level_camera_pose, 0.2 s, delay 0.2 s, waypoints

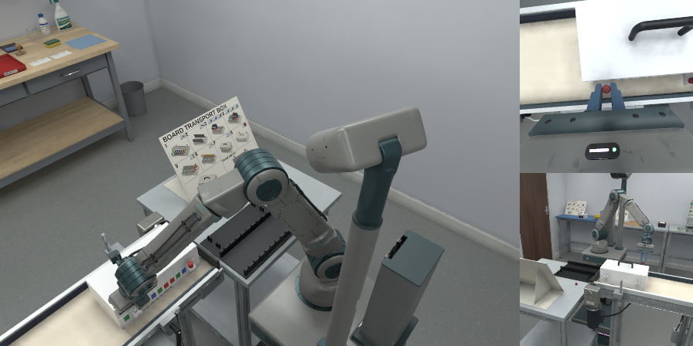R -346 922 561, -31 91 28, 66 0 75, 15. Base. Camera 1090, 0 65 76, 100 1 0
R413730390469591528566500575015 B500500500

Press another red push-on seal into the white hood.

R414733390469591528566500575000
